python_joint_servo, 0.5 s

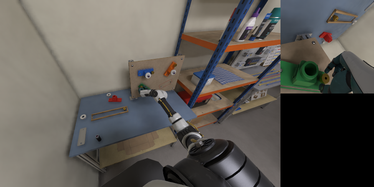R joints 15 32 88 69 -37 -150, 631 -388 1011, 98 -22 0, 19 87 -46, 17, tips 15 24 125, 16 67 125, 6 44 74, -9 41 66, -21 40 59. Torso joints 434. Base. Head -30 42. Camera 65 -47 1544, 64 -37 -67, -50 -87 0
arm.servo_j([0.268, 0.558, 1.542, 1.203, -0.646, -2.621])
arm.gripper.move(0.017)
arm.move_thumb(0.015, 0.024, 0.125)
arm.move_index(0.016, 0.067, 0.125)
arm.move_middle(0.006, 0.044, 0.074)
arm.move_ring(-0.009, 0.041, 0.066)
arm.move_little(-0.021, 0.040, 0.059)
torso.move(0.434)
base.move(0.000, 0.000, 0.000)
head.move(-0.521, 0.732)

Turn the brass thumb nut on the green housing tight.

arm.servo_j([0.268, 0.557, 1.543, 1.202, -0.645, -2.621])
arm.gripper.move(0.000)
arm.move_thumb(0.003, 0.037, 0.124)
arm.move_index(0.029, 0.054, 0.124)
arm.move_middle(0.006, 0.043, 0.074)
arm.move_ring(-0.009, 0.041, 0.065)
base.move(0.000, 0.000, -0.001)
